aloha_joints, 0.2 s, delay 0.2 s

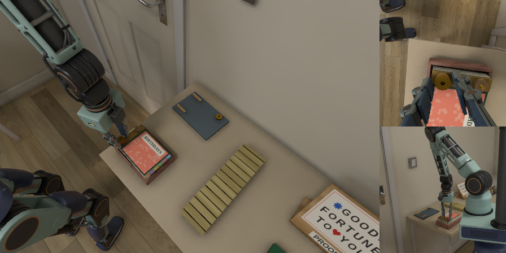R joints 20 43 -33 128 60 26 -12, 274 -277 94, 1 1 -100, 100 -2 1, 33. Torso joints 423. Base. Camera 56 -579 676, 49 17 -86, 35 -94 2
[0.343, 0.750, -0.579, 2.234, 1.053, 0.460, -0.206, 0.24, 0.423, 0.000, 0.000, 0.000]

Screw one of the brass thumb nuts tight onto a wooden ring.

[0.440, 0.712, -0.471, 2.233, 0.934, 0.399, -0.603, 0.24, 0.423, 0.000, 0.000, 0.000]
